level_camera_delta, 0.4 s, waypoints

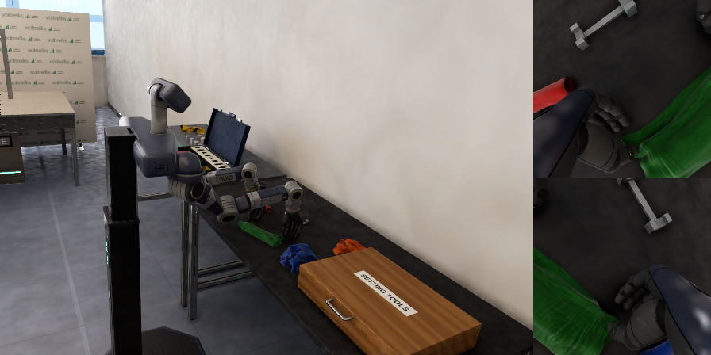R 156 923 1734, -29 91 -29, 50 40 77, 26, tips 15 26 124, 21 67 125, 4 67 125, -12 67 122, -28 70 109. L 9 922 1881, -29 91 -28, -76 -40 -51, 26, tips 15 -26 124, 21 -67 125, 4 -67 125, -13 -68 121, -27 -70 109. Base. Camera 1799, 3 35 94, 100 -8 0

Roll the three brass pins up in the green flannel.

R517449504513505485499t500500500i500501500m500500500r499500500l500500500 L506449515514500486501t500500500i500500500m500500500r500501500l500500500 B500500500
